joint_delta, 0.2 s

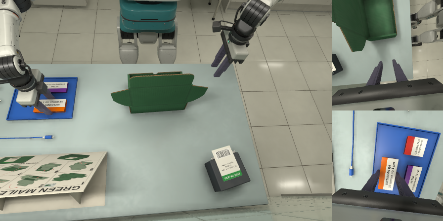R joints 92 54 -93 67 -89 89 -76, 546 -426 19, 0 0 -100, -100 0 0, 56. L joints 116 48 -99 91 -69 96 -45, 482 251 169, 0 -9 -100, -100 -4 0, 36. Torso joints 274. Base. Camera 923 -36 781, -40 11 -91, 7 99 9

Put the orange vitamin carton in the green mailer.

R500500500499500500500497 B500500500
